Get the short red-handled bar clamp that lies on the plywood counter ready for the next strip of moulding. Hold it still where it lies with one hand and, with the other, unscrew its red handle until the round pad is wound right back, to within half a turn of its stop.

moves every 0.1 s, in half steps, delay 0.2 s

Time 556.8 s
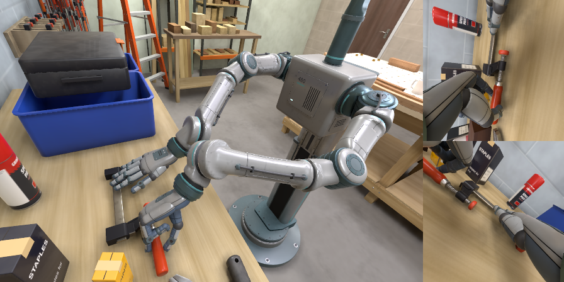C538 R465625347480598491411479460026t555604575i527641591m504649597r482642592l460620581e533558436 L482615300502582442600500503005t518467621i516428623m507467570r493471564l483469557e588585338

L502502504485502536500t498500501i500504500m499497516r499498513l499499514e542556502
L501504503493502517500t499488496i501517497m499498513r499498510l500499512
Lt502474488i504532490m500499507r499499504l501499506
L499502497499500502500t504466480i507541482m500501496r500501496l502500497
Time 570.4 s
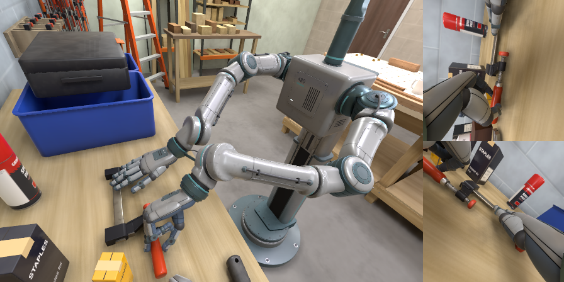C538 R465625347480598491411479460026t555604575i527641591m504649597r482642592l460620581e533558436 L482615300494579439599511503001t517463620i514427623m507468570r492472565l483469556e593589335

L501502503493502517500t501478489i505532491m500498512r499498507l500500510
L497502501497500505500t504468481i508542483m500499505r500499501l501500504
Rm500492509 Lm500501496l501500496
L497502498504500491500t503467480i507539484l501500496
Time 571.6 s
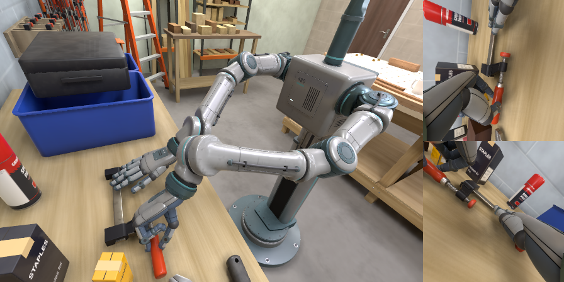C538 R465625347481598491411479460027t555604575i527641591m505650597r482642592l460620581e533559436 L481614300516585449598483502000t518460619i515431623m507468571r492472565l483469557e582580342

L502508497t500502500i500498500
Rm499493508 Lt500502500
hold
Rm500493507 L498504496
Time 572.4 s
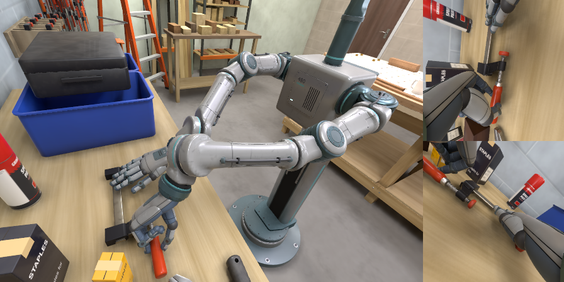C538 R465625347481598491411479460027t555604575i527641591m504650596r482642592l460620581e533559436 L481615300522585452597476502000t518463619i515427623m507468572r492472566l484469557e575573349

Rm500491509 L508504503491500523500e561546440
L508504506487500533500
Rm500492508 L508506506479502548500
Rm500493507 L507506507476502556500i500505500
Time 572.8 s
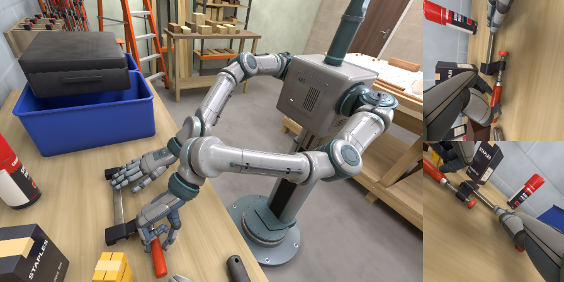C538 R465625347480598491411479460026t555604575i527641591m504650597r482642592l460620581e533558436 L482614300511584447599490503001t518463619i515426623m507468572r492472566l484469557e584580340

L506504509479502551500e568570486
L503502507484502537500t499495499i502515498m499497513r499497510l499499512e542570510
Rm500492508 L501502503492502519500t500480491i504530492m500498510r499498507l499499509
L497504501497500505500t503468481i507542482m500499503r499499500l500500504
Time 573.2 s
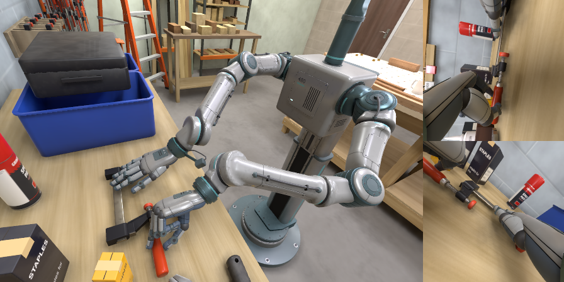C538 R465625347480598491411479460026t555604575i527641591m504649597r482642592l460620581e533558436 L483615301480572434596527502000t518462619i515427623m507468572r492472567l484469558e601595332

L498504499i507539483m500501496r500501496l501500496
Rm500491509 L497504498504500491500t503467480i507540483r500501496
L495502494512500472500m500501496r500501496l501500496
L491500492519500455500m500501496r500501496l501500497
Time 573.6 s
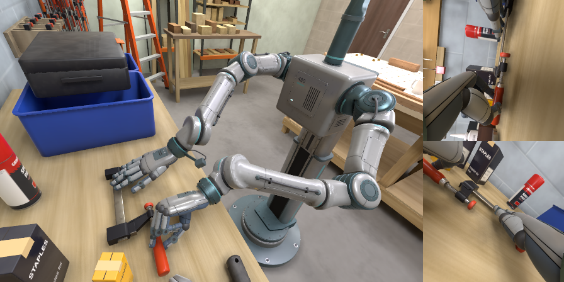C538 R465625347480598491411479460026t555604575i527641591m504649597r482642592l460620581e533558436 L483614301478570432595532501000t518461619i515432623m507466578r492470571l483469562e603600333

L490500490523500445500m500501496r500501496l500500497
L491500492523498445500t502470481m500501496r500500496l500500498
L493504493520498453500
L495506494517500465500t502472483i507539484m500500497r500500497
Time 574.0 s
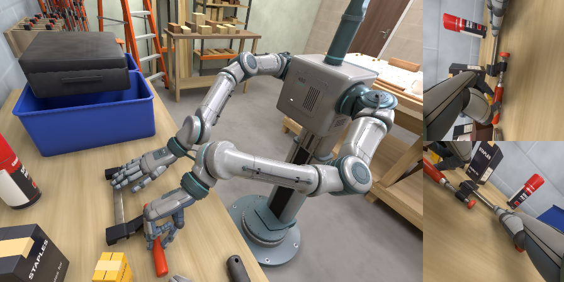C538 R465625347481598491411479460026t555604575i527641591m505649597r482642592l460620581e533558436 L482614301503582443600498503000t519459619i515431623m507468574r492472567l483469558e592589335

L499506494513500475500t501482491i504525493m500500499r500500499
Rm500491509 L502504494505500486500t500497499i501504500m500500501r500500501
L502504494498500499500t500502500i500498500
Rm499491510 L503506495494500513500t500503500i500499500
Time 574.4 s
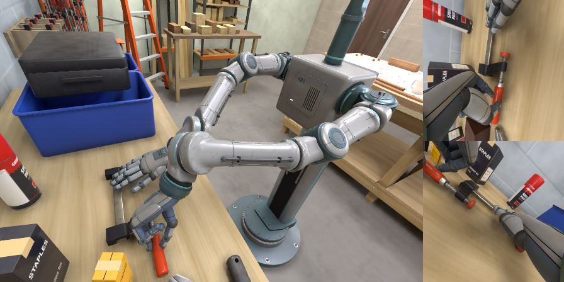C538 R465625347480598491411479460026t555604575i527641591m505649597r482642592l460620581e533558436 L482613301522585452597475501000t518459619i515430623m507468571r492471565l483469557e576574347

L506506499491500523500
Rm499492509 L506506502486500531500
Rm500493508 L507508505480500547500e587566441
L505508506476502556500i501502499e591570453
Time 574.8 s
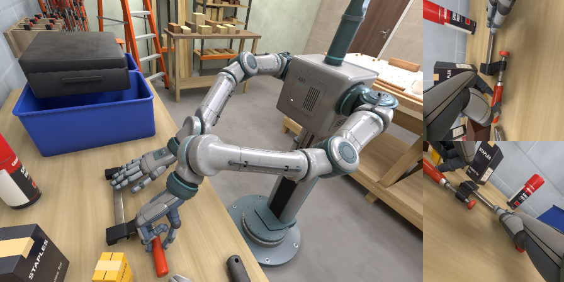C538 R465625347480598491411478460026t555604575i527641591m504649598r482642592l460620581e533558436 L482614300513584448599487503000t518462619i515427623m507468572r492471566l483469557e582579341

L507508507478502553500e579566474
L503506507482502544500t497500501i501514498m499496514r499498511l499499513e554572503
L499504504490502525500t500485494i504531493m500497510r499498508l500499510
L499504502496500509500t502472485i507544485m500499504r500499501l500499505
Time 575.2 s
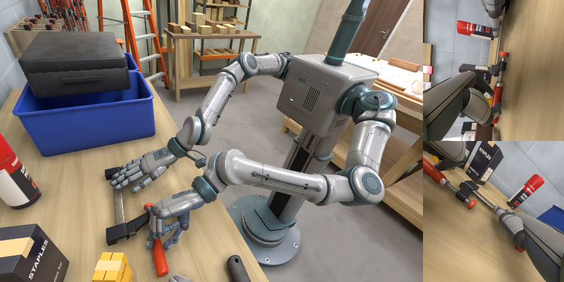C538 R465625347480598491411478460026t555604575i527641591m504650598r482642592l460620581e533558436 L483614301482573434597525502000t518462619i515427623m507468573r492471567l483469558e600594332

Rm500492508 Lt504468481i508544482m500501496r500501496l501500496
L498506496502500494500
Rm500493508 L496504492509500477500i508541482m500501496r500501496l501500496
Rm500494506 L492504490516498460500t502473484i507538485m500501496r500501496l501500496
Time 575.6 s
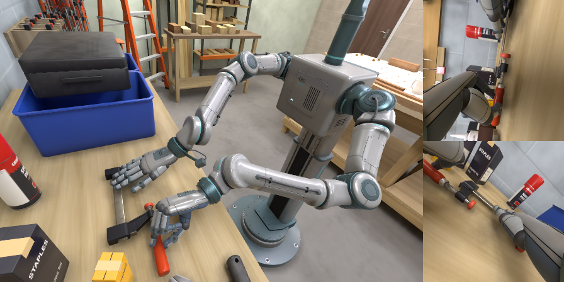C538 R465625347480598491411478460026t555604575i527641591m504649598r482642592l460620581e533558436 L483614301477570432595532501000t518461620i515433623m506466579r492470572l483469563e603600333

L489504488522498447500t500477488i506533488m500501496r500501496
Rm499493508 L489508485525500442500t499483492i505528491m500501496r500500496l501500497
Rm499494507 L492510487524500448500t499486493i504525492m500501496r500500496
L497512491517500461500t499488495i504523494m500500496l500500499
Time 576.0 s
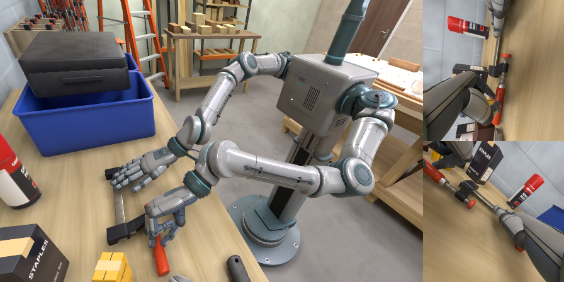C538 R465625347481598491411479460026t555604575i527641591m505650597r482642592l460620581e533558436 L482613301500581442600502503000t519459619i515435623m507467575r492472568l483469559e594590335

Rm499495506 L500514490513498470500t499492497i502516496m500500498
L502514489509498480500t501498499i501505499m500500501r500500501
L506514492503500492500t501503500i500498500
Rm498495505 L507514493497500508500t501505501i500497500m500500502
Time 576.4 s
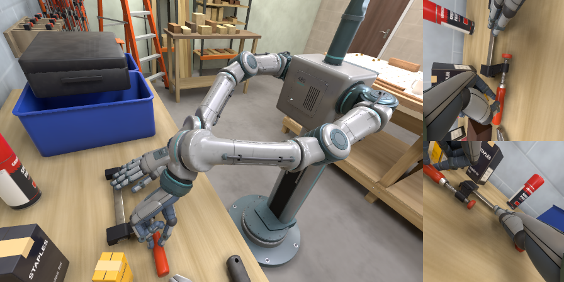C538 R465625347480598491411479460026t555604575i527641591m505649598r482642592l460620581e534558436 L481612301521585451597477502000t517457618i515435623m507468571r492472565l483469557e577574347

L509514494492500519500t501507501i500497500
Rm498495504 L508512498489500526500
Rm500494506 L505510503483500539500
L507508507475500553500
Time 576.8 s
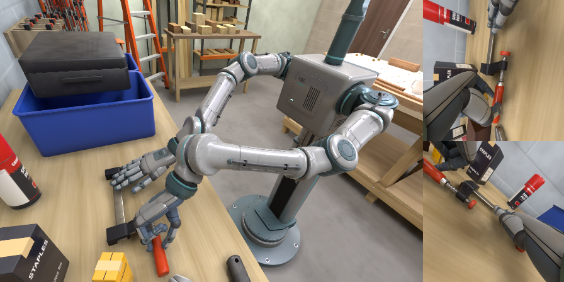C538 R465625347480598491411479460027t555604575i527641591m503650596r482642592l460620581e533558436 L482614300514584448599485503000t518463619i515428623m507468573r492472567l483469557e581578342

Rm500493507 L507506507477502555500t498504502i501500500m500498508r500498507l500500507
L504506508480504550500t497501502i501506500m500496513r499497510l499499513e563572493
Rm500493507 L501504506487502530500t499488497i503520496m500498508r499498506l500499509e533556508
Rm500493508 L499506502494500513500t502473487i505534489m500500499r500500498l500500502
